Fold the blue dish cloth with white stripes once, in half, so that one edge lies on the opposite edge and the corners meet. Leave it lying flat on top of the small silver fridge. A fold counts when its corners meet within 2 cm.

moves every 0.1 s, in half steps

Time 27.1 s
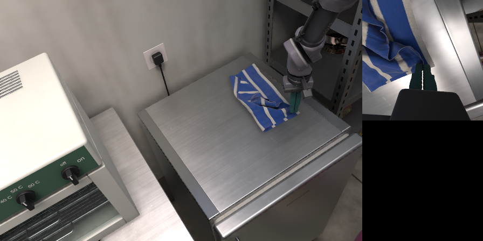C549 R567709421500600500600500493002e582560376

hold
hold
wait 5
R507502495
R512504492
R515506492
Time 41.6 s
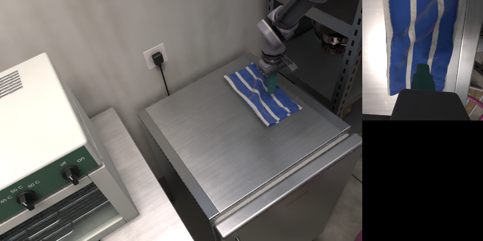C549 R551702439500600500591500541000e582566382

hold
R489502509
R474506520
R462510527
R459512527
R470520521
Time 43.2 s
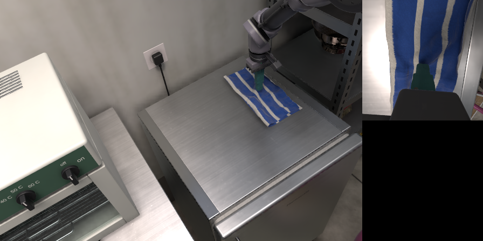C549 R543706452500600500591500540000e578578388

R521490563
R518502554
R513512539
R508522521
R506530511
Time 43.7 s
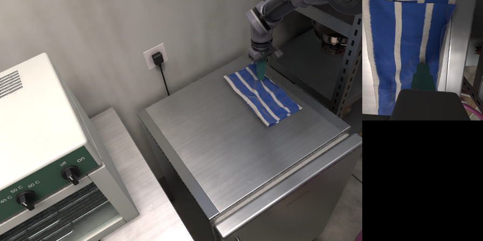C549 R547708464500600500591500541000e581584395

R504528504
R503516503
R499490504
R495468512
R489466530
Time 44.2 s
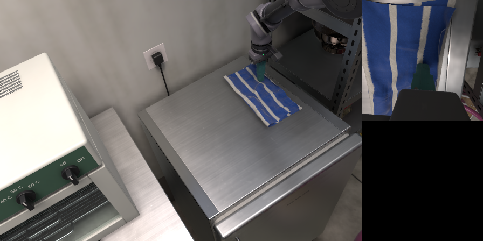C549 R547710466500600500591500541000e581587397

R482482546
R480496555
R481500553
R489510542
R497518527
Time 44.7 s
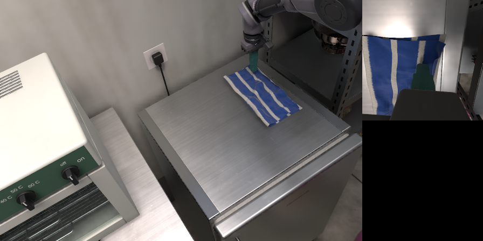C549 R542709479501600500591500541000e581599402

R508516515
R515510511
R522504509
R526502507
R526498507
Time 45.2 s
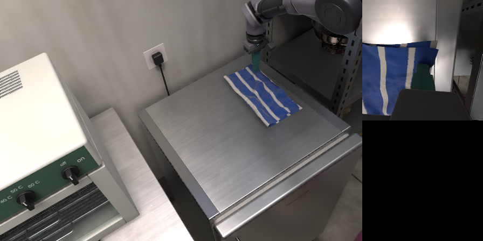C549 R546712482500600500591500540000e583602405

R523498507
R523498507
R522496506
R514484502
R506470497
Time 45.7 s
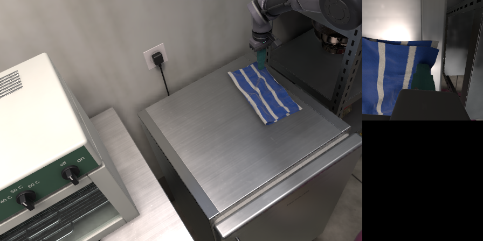C549 R550712484500600500591500541000e586600406

R497458489
R488454481
R479450473
R476452470
R477456471
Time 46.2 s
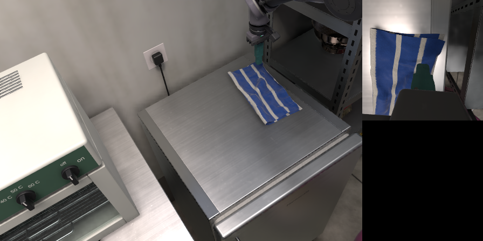C549 R546701479500600500591500541000e584591401

R483464477
R492478485
hold
R501496499
hold
R504494496500500500512
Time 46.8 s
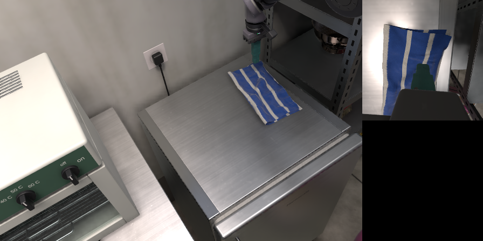C549 R544697476500600500591500541000e583588399

R509484478500502500500
R515470460500502500531
R523456439500504500500
R529448426500504500540
R533448416500504500517
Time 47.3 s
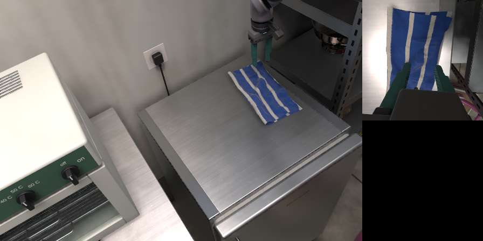C549 R548689465500600500592500538042e584573391

R536452411500504500520
R537458406500504500500
R537462406499504499511
R537466412
R533468419499502499507
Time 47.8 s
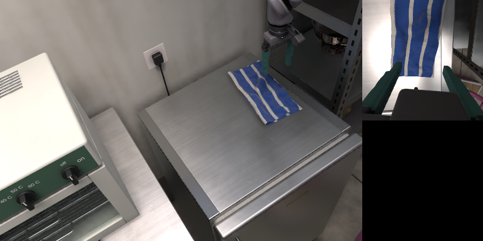C549 R557679442500600500594500535073e590553375

R529472432500502500500
R522480447500502500500
R514488470
hold
hold
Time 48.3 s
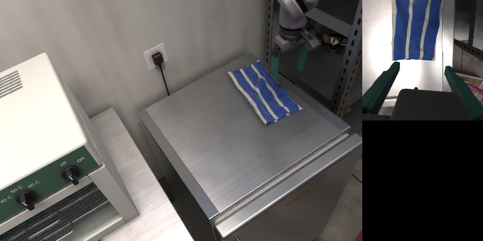C549 R561675431500600500594500534080e594545367

hold
hold
hold
hold
hold
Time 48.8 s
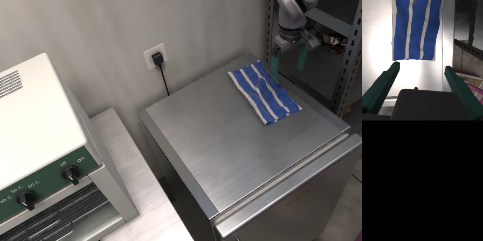C549 R561675431500600500594500534080e593546367

hold
hold
hold
hold
hold
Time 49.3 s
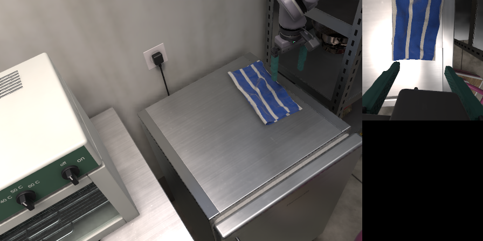C549 R561675431500600500594500534080e593546367

done
